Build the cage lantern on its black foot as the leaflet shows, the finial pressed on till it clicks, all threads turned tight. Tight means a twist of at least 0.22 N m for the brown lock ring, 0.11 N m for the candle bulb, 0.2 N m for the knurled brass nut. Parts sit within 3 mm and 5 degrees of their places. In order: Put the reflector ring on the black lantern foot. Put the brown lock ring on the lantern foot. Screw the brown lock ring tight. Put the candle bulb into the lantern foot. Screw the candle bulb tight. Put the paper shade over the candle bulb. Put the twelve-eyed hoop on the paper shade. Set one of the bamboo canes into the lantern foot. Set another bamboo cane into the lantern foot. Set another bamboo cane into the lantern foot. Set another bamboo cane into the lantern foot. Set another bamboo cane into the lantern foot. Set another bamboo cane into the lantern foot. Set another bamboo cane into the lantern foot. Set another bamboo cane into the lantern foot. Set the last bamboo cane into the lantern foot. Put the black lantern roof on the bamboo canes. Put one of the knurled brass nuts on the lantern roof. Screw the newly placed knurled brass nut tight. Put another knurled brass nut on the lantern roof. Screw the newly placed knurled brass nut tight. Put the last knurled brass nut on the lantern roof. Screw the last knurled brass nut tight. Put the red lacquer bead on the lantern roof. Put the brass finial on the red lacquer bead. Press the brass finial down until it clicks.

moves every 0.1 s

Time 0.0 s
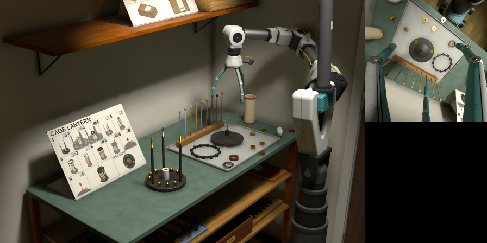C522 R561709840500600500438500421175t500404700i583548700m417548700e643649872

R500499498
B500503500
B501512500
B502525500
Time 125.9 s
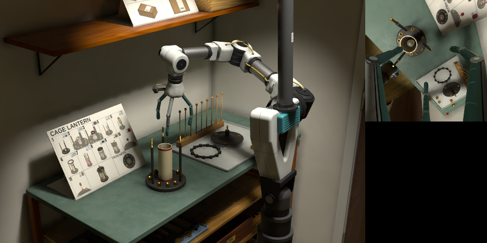C522 R490713762493599512523490597147t500420700i570541700m431539700e563648806

R534521569497506498500
R535530565496506498500
R536536562496507498500
R537543557497507498500
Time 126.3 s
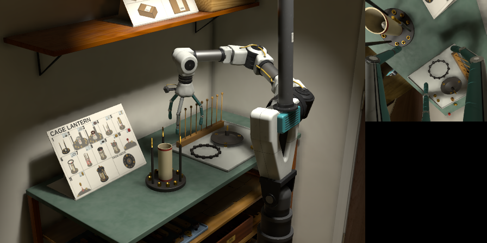C522 R502723784495600508530494595149t500419700i571541700m430540700e582655818

R538548552497507498500
R538552548497506498500
R537553546497506498500
R537553544497506498500e548528511
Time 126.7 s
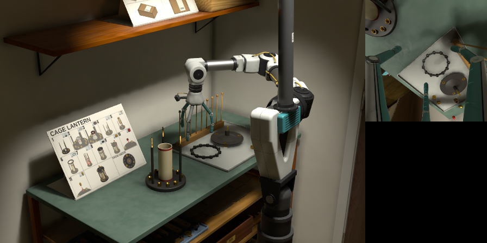C522 R515740800498600504537497593149t500419700i571541700m430540700e599666824

R536552542497506498500e542522507
R532546537498505498500e538521505
R527538531498504498500e531517503
R519527523499503499500
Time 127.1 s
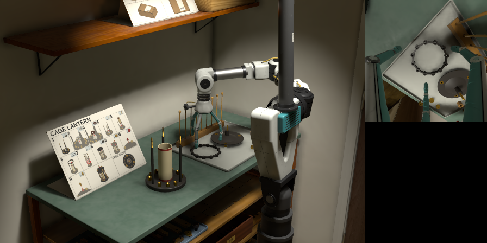C522 R526756812500600501542499591149t500419700i571541700m430540700e612673826

R513518515
R507509507
R503504502500501500500
hold
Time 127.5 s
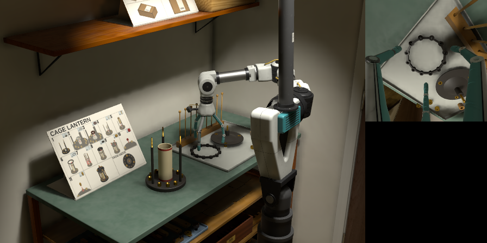C522 R528759815500600500543500590149t500419700i571541700m430540700e615675826

R500499499
hold
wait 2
R500499498500494500500
R500500498500488500500
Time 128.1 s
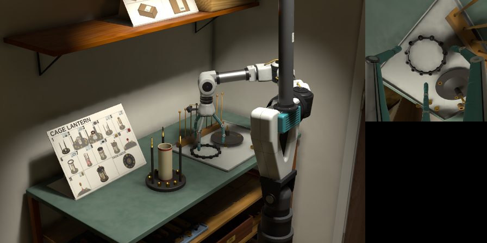C522 R528760815500600500541500591149t500419700i571541700m430540700e615675826

R500501498500479500500
R500503498500473500500
R500504498500469500500
R500506498500469500500
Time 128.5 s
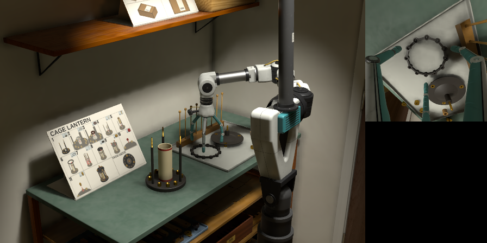C522 R528761815500600500517500599149t500419700i571541700m430540700e615676826

R500513499500475500500
R500521499500483500500
R500524499500491500500
R500522498
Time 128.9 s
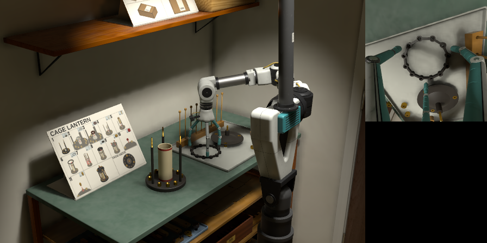C522 R528768815500600500493500600149t500419700i571541700m430540700e615679826

R501514498
hold
hold
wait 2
Rt500505500i496498500m503499500
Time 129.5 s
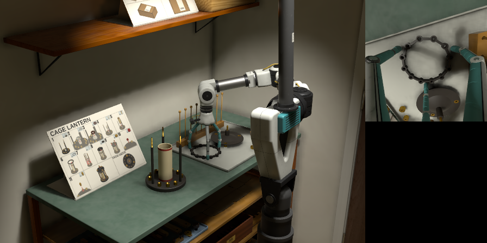C522 R528770815500600500492500600149t500419700i571541700m430540700e614680826

hold
Rt500505500i496498500m503498500
Rt500505500i496498500m503498500
Rt500505500
Rt500505500i496498500m503498500
Rt500499500i501500500m503498500
Rt500501500i499499500m500500499
Rt500506501i493496501m505497501
Rt500511501i487492502m512493502
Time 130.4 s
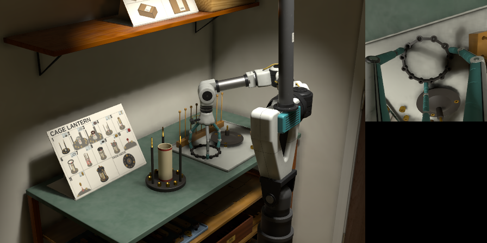C522 R528770815500600500492500600134t500428700i564537700m436537700e615680826

Rt500511501i486492502m514492502
Ri487492501
R500493499e501495500
R500482498
R497468494
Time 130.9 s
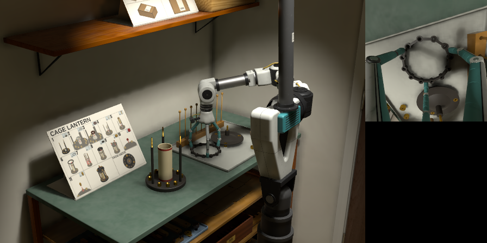C522 R528768815500600500492500600132t500429700i564537700m436537700e615679826

R494454487501501500500
R488446476501502500500
R481443465500503500500
R477444456500503500500
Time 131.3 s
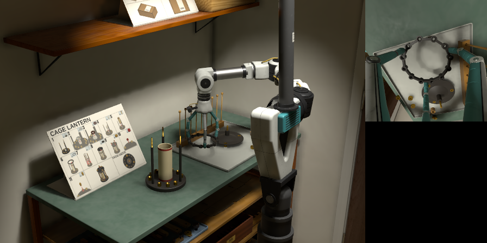C522 R524751807500600500494500600132t500429700i564537700m436537700e611673826

R474445451500503500500e466475495
R474445450500503500500
R474444449500503500500
R474444449500503500500
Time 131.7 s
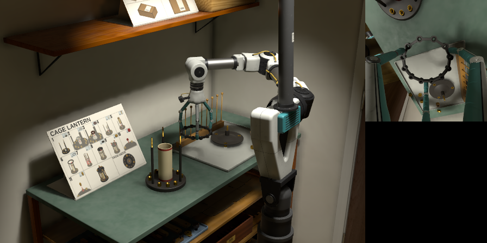C522 R515733792500600501498499600132t500429700i564537700m436537700e599665824

R474445450500503500500
R474446449500504500500
R473448448500504500500e457469478
R470453446500504500500
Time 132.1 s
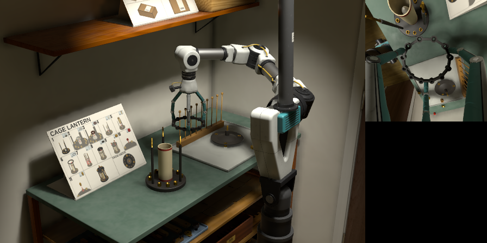C522 R506716775500600501502499600132t500429700i564537700m436537700e584655819

R466461443500504500500
R462472440500504500500
R459484439500504500500
R459495443500503500500e451492464
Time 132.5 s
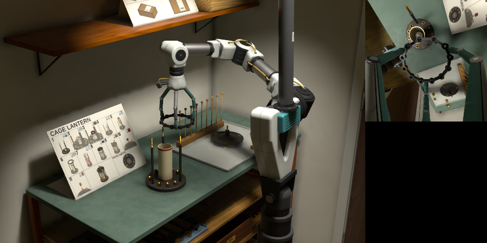C522 R495708759500600501506499600132t500429700i564537700m436537700e567647808

R463504450500503500500e459497468
R471507461
R479507472
R488505483500501501500i487493501
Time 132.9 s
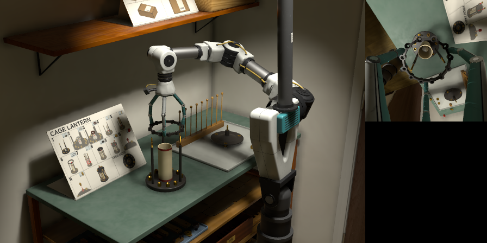C522 R483710744501600501509499600132t500429700i564537700m436537700e554646798

R494503491
hold
hold
hold
R501504498
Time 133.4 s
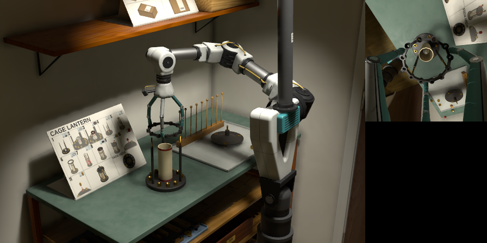C522 R482710743500600501510499600132t500429700i563537700m436537700e552647796

R501509498499499501500
R501513498
R501516498
R500521498500500500500
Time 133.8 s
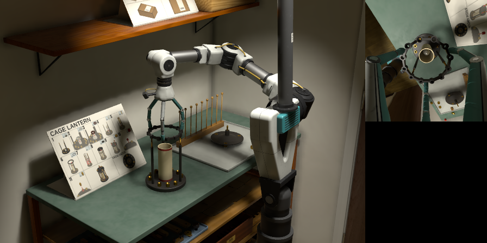C522 R482714743499600500509500600132t500429700i563537700m436537700e552649798

R501525498
R500525498
R500521499
R500513499
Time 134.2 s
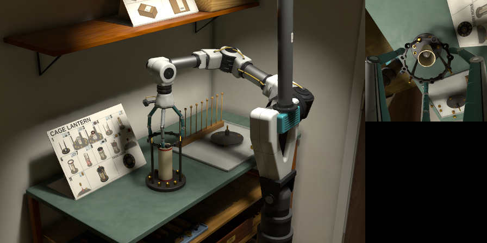C522 R482722743500600500509500600132t500429700i563537700m436537700e551653799

hold
R501501498
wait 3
Rt500505501i493496501m507497501
R500499498t500501500i500500501m500500501
R500498498t500499500i501500500m499500500
Rt500498500i501501500m499500500
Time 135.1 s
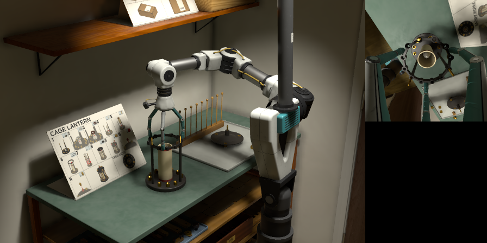C522 R482724743500600500509500600136t500427700i565539700m435538700e551654799

Rt500497500i501501500m498501500
R500497499t500497500i502501500m498501500
R500492499t500493500i504502500m496502500
R500485499i503501500
R500476499
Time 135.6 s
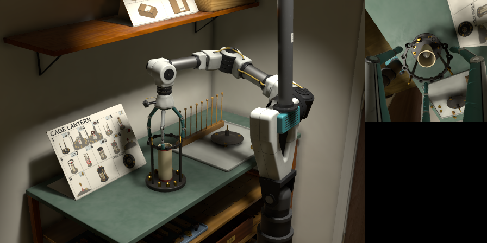C522 R482722743500600500509500600146t500420700i569540700m431540700e551653799

R501470498
R501470498
R500475498
R501484499
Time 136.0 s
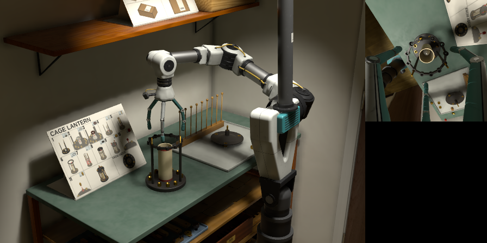C522 R482713743500600500509500600147t500420700i569540700m431540700e552649798

R500492499
hold
hold
hold
R501499503501501500500t500505500i497498500m503498500
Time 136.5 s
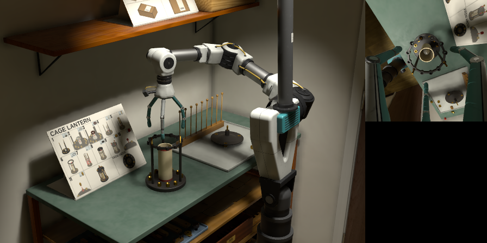C522 R482711743500600500509500600147t500420700i569540700m431540700e552648797

R503498509501502500500t500510500i492495500m508495500
R506498522500504500500t500511500i491494500m509495500e515499513
R509498534500507500500t500511500i491494500m509495500
R512498550500510500500t500511500i491495500m509495500
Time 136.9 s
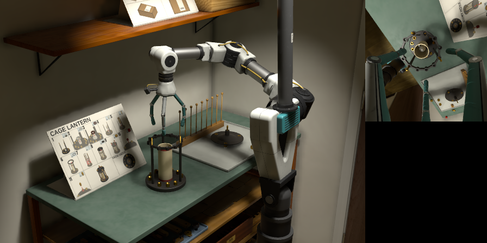C522 R484711751500600500514500599120t500435700i558533700m442534700e556648800

R515498562500512500500t500511500i491495500m509495500
R516499572500514500500t500511500i490495500m509495500
R516500578500515500500t500511500i490494500m509495500
R514501581500516500500t500512500i490494500m509495500
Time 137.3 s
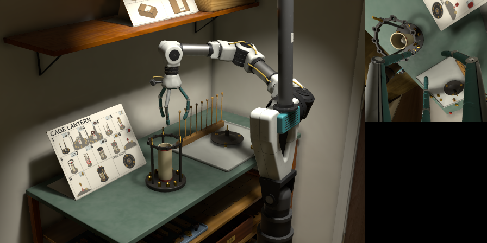C522 R489711775499600500530500596091t500450700i545526700m454527700e569650810

R512501581501515499500t500512500i490494500m510494500e534507520
R511502581501515499500t500512500i490494500m510494500e530505516
R510503581501515499500t500512500i489494500m510494500
R509503580501516500500t500513500i489494500m511494500
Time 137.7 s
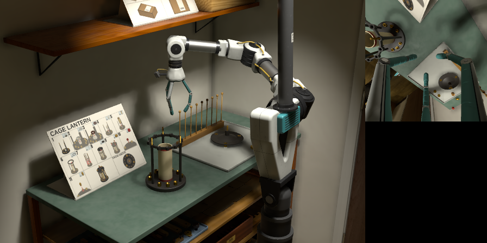C522 R493712802500600500546500589060t500466700i532518700m466519700e579652816

R509503577501515500500t500513500i489494500m511494500
R508502569501513500500t500513500i489493500m511493500
R507502558501511500500t500506499i490494499m512493499
R505501541501508500500t500504500i495497500m506497500
